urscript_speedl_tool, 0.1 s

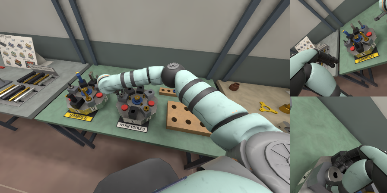R -145 461 436, 1 100 3, 31 -3 95, 27, tips 13 20 104, 20 59 105, 6 60 105. L -390 159 42, 0 100 0, 33 0 -95, 81, tips 13 10 103, 18 -89 104, 3 -90 105. Base. Head -19 44. Camera 1434, 2 74 67, 100 -2 0

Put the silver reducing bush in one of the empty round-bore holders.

speedl(in_tool([0.000, 0.000, 0.000, 0.00, 0.00, 0.00]), a=5) # right
rq_move(155) # right
set_thumb([-0.001, -0.018, 0.000]) # right
set_index([0.002, 0.012, -0.001]) # right
set_middle([0.000, 0.012, -0.001]) # right
speedl(in_tool([0.000, 0.000, 0.000, 0.00, 0.00, 0.00]), a=5) # left
rq_move(0) # left
set_thumb([0.000, 0.000, 0.000]) # left
set_index([0.000, 0.000, 0.000]) # left
set_middle([0.000, 0.000, 0.000]) # left
set_base([0.000, 0.000, 0.00])
set_head([0.00, 0.00])
